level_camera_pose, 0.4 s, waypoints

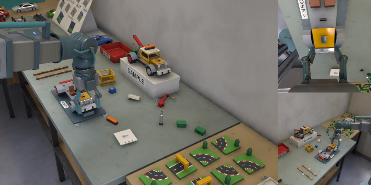R -169 572 827, 0 100 0, 85 0 53, 57. Base. Camera 620, 1 53 85, 100 -1 0
R458643457500600500585500553057 B500500500

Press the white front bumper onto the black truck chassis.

R458644457500600500585500553048
